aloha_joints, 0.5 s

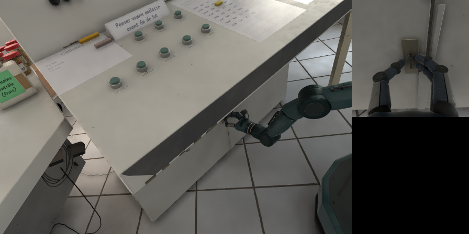R joints 45 -73 101 54 30 -68 78, 698 62 333, 100 0 -1, 0 -100 0, 20, tips 0 -17 122, 10 17 123, -10 17 123. Torso joints 186. Camera 151 626 1025, 69 -37 -62, -62 -74 -25
[0.793, -1.271, 1.759, 0.944, 0.523, -1.179, 1.357, 0.19, 0.000, -0.017, 0.122, 0.010, 0.017, 0.123, -0.010, 0.017, 0.123, 0.186]

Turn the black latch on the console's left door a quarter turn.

[0.799, -1.277, 1.753, 0.950, 0.523, -1.180, 1.358, 0.08, 0.000, -0.011, 0.122, 0.010, 0.012, 0.123, -0.010, 0.012, 0.123, 0.186]
